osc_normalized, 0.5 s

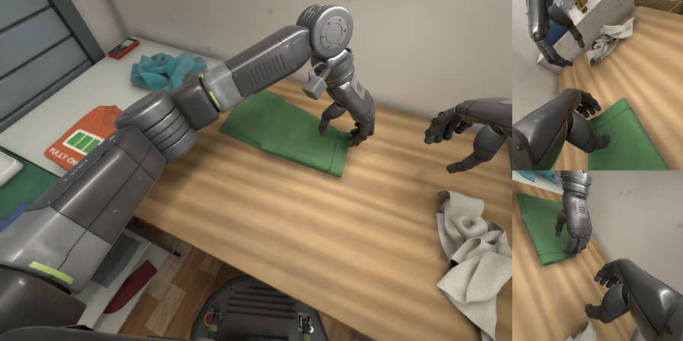R 403 -305 931, 0 0 -100, 97 22 0, 48, tips 15 15 124, 21 78 125, 4 78 125, -13 79 121, -27 81 109. L 482 -148 865, 2 8 -100, 27 96 8, 49, tips 15 -15 124, 21 -78 125, 4 -79 125, -13 -79 122, -28 -80 109. Base. Head 5 50. Camera 143 3 1256, 51 6 -86, 8 -100 -2

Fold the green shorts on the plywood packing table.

[-0.047, -0.022, 0.005, -0.001, 0.000, 0.033, 0.00, 0.000, 0.000, 0.000, 0.000, 0.000, 0.000, 0.000, 0.000, 0.000, 0.000, 0.000, 0.000, 0.000, 0.000, 0.000, -0.021, -0.036, -0.096, 0.015, 0.001, -0.051, -0.02, 0.000, 0.000, 0.000, 0.000, 0.000, 0.000, 0.000, 0.000, 0.000, 0.000, 0.000, 0.000, 0.000, 0.000, 0.000, 0.000, 0.000, 0.000, 0.000, 0.000]
